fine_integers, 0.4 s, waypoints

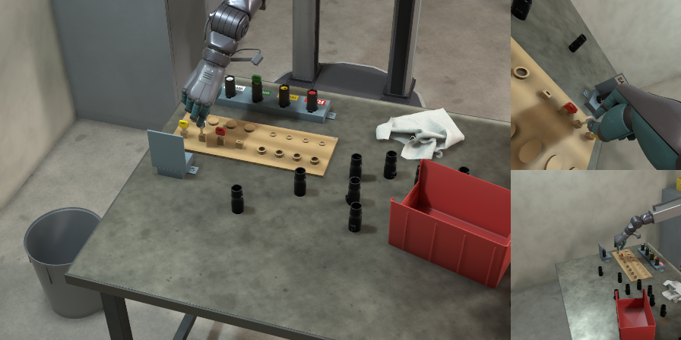R 884 -139 62, 0 -26 -96, 100 -1 0, 0, tips 16 44 122, 16 59 122, 6 37 84, -9 29 70, -17 31 60. Base. Camera 2237 465 1192, -71 -25 -66, -31 95 -3
88352,-13896,6164,20895,20698,-2791,0,1628,4397,12220,1613,5941,12173,585,3698,8378,-850,2926,6970,-1672,3051,5989,0,0,0

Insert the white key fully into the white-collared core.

84409,-13684,9958,20890,20690,-2783,0,1735,6448,11265,1788,4569,11752,686,3502,7989,-846,2894,6428,-1656,3052,5831,62,-7,-5
